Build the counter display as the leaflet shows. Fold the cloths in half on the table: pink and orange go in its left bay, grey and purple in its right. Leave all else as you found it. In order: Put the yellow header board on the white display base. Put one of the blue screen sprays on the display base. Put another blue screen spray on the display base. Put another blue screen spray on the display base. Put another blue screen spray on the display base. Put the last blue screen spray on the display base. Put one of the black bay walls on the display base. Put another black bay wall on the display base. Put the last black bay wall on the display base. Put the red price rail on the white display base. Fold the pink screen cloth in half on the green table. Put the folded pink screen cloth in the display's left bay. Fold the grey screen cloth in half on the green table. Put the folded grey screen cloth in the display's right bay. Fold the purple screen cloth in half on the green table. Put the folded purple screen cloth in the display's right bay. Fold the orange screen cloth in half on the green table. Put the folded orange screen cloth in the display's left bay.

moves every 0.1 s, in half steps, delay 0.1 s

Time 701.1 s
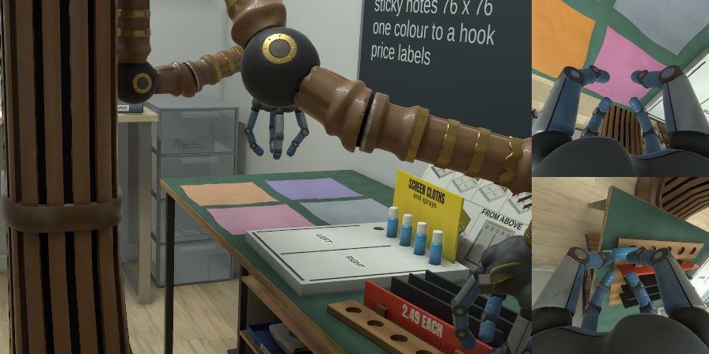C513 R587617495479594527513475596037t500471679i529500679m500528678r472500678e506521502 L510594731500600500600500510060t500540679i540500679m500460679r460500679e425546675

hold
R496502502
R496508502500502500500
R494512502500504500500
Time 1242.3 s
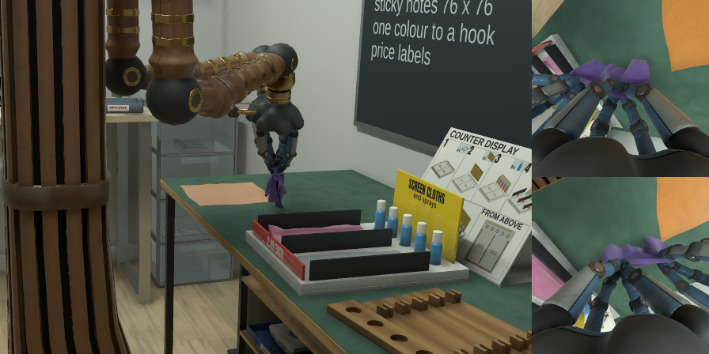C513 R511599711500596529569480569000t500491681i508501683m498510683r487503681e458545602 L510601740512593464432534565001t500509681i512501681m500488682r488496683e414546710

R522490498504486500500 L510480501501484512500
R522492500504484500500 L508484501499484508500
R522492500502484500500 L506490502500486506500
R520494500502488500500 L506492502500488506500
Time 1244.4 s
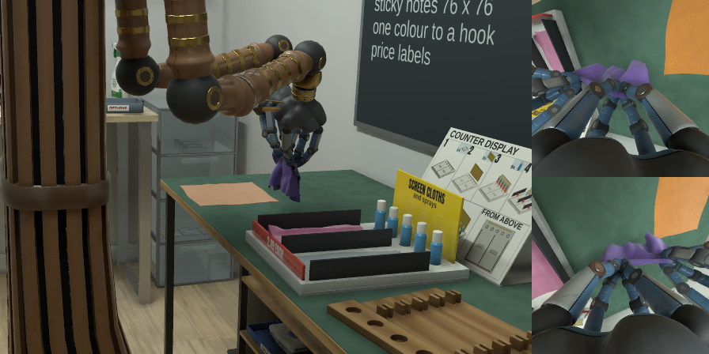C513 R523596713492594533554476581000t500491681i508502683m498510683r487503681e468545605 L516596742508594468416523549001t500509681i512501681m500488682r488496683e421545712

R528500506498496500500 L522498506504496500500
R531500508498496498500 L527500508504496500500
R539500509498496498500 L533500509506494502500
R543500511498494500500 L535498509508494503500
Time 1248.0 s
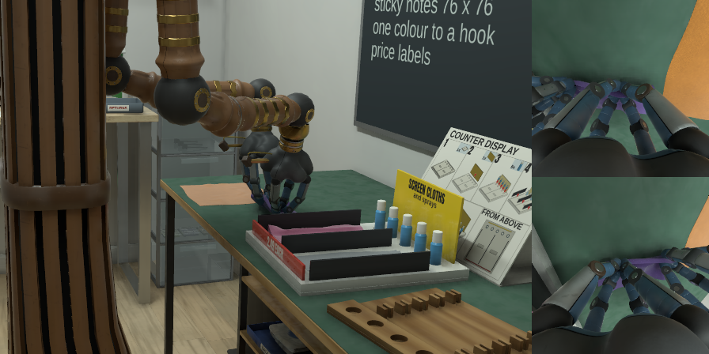C513 R514628707489595529542478588000t500491681i508502683m498510683r487503681e461545603 L503628735506598484409512540001t500509681i512501681m500488682r488496683e404545705

hold
hold
Rt500521486i466498479m502467478r531497479
R498498498t500501496i488498491m502492492r510497490
Rt500481500i518498499m502515497r483497500
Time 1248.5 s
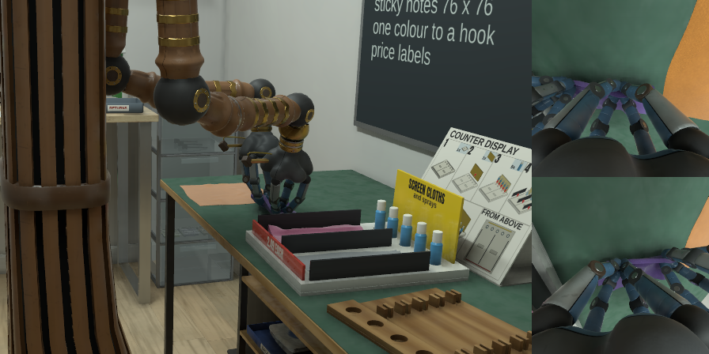C513 R514627707489595529543478588000t500491681i508501683m498510683r487503681e461545603 L503628735506598484409512540001t500509681i512501681m500488682r488496683e404545705

Rt500478500i525499498m502523499r480497499
Rt500479500i528500498m501527501r477498501
Rt500488499i517500498m500516499r488499500
Rt500495499m500506498r495500500
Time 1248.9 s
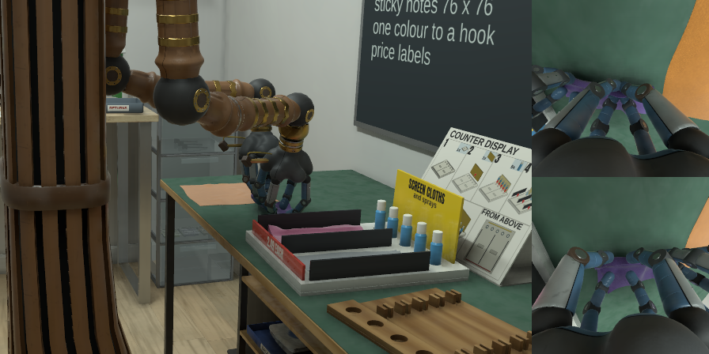C513 R514627707489595529543478588044t500468680i531500680m500532681r467500679e461545603 L503628735506598484409512540001t500509681i512501681m500488682r488496683e404545705

Ri501500499
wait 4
R498496498
hold
R500494496
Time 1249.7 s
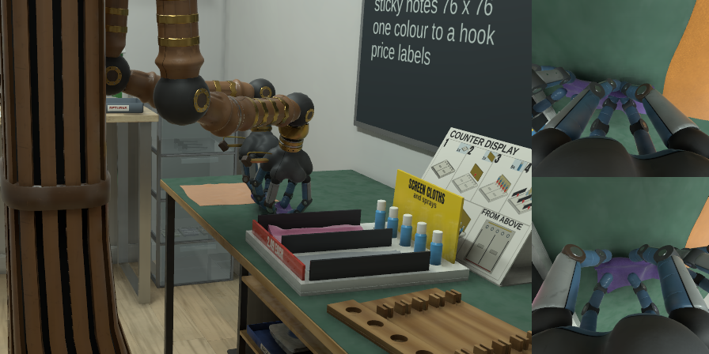C513 R514627707489595529542478588050t500465679i535500679m500535679r465500679e461545603 L503628735506598484409512540001t500509681i512501681m500488682r488496683e404545705

R500488496
R500482494
R501478490
R501472488
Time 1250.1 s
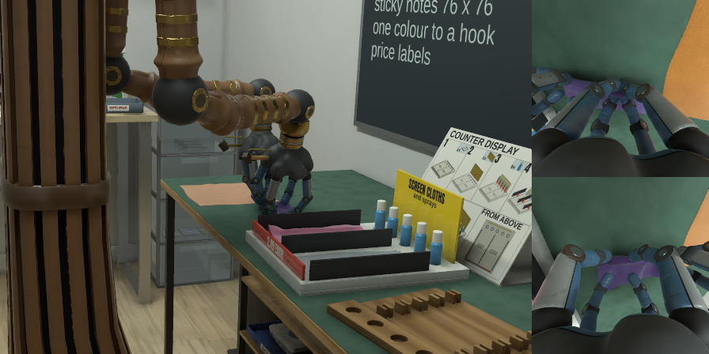C513 R514625706489595529543478588050t500465679i535500679m500535679r465500679e460545603 L503628735506598484409512540001t500509681i512502681m500488682r488496683e404545705

R501468488
R503466488
R505466486
R505468486
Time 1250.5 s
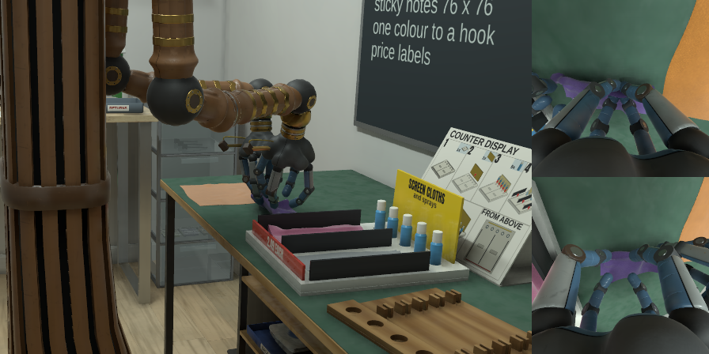C513 R515618704489595529543478588050t500465679i535500679m500535679r465500679e458545602 L503628735506598484409512540001t500509681i512502681m500488682r488496683e404545705

R503472488
R501478490
R501484492
R500490496
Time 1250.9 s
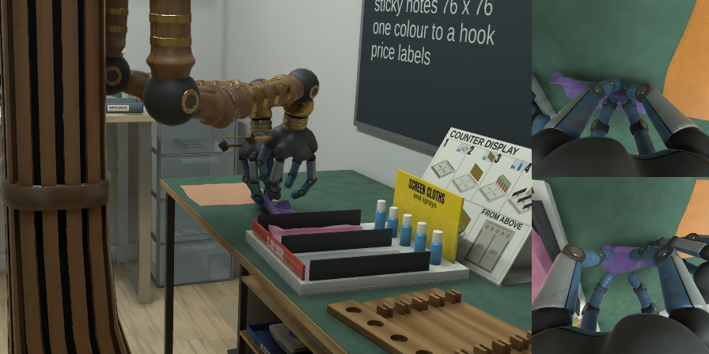C513 R516612702489595529543478588050t500465679i535500679m500535679r465500679e456545601 L503628735506598484409512540001t500509681i512502681m500488682r488496683e404545705

hold
hold
hold
hold
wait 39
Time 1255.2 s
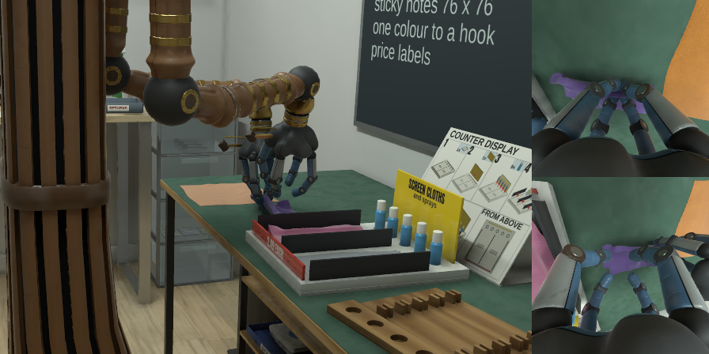C513 R516611701489595529543478588050t500465679i535500679m500535679r465500679e457545601 L503628735506598484409512540001t500509681i512502681m500488682r488495683e404545705

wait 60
R498502500
R496506504
R495510508498500498500
R495514510496500498500
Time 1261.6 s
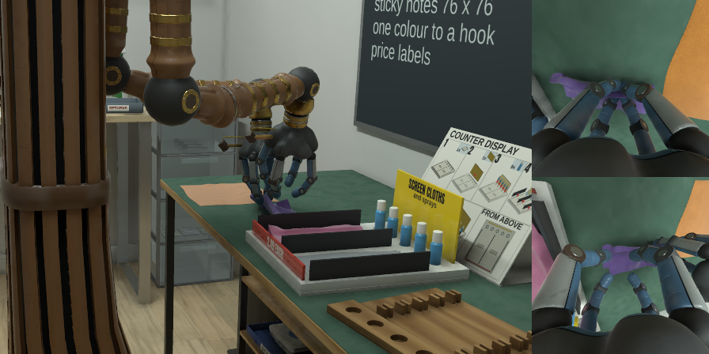C513 R515612702489595528543479588050t500465679i535500679m500535679r465500679e457545601 L503628735506598484409512540001t500509681i512502681m500488682r488495683e404545705

R493520512494500498500
R493524512494500498500
R493528512494500498500
R493532510492500495500
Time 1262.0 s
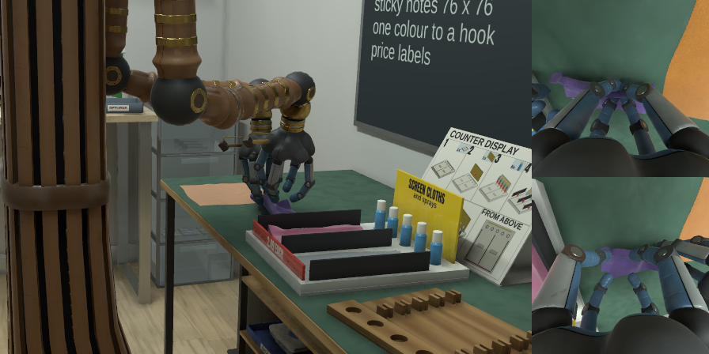C513 R515616705491596525542482589050t500465679i535500679m500535679r465500679e460545603 L503628735506598484409512540001t500509681i512502681m500488682r488495683e404545705

R495534508
R496536506498500498500
R496534502498500500500
R498528500498500500500
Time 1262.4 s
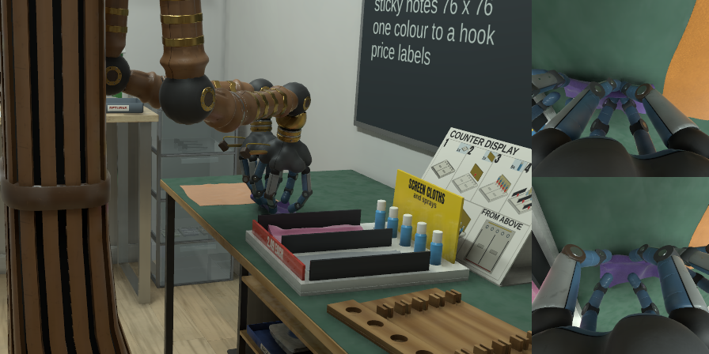C513 R514625707493598520542485590050t500465679i535500679m500535679r465500679e464545604 L503628735506598484409512540001t500509681i512502681m500488682r488495683e404545705

R498522498
R498520498
R498514498
R498508498
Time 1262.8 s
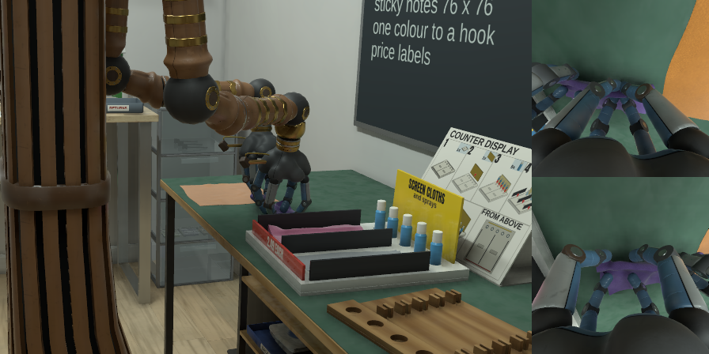C513 R514630707493598519542486590050t500465679i535500679m500535679r465500679e466545605 L503628735506598484409512540001t500509681i512502681m500488682r488495683e404545705

R498504498
hold
hold
hold
R500498496t500505500i495500500m500496500r505500500
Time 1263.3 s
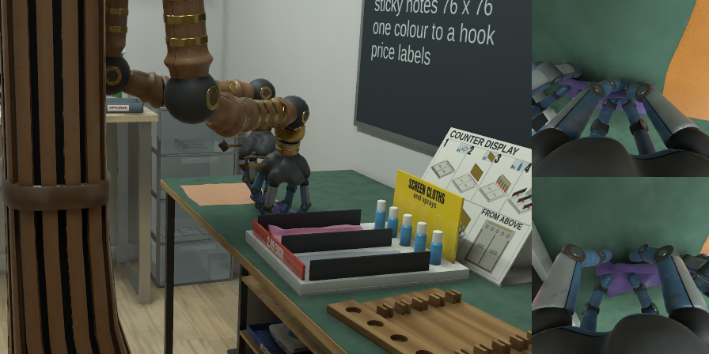C513 R514632707493598519542485590050t500465679i535500679m500535679r465500679e466545605 L503628735506598484409512540001t500509681i512502681m500488682r488495683e404545705

R500500494
R500500494t500505500m500496500r505500500
R500500494t500505500i495500500m500495500r505500500
R500500494t500505500i495500500r505500500
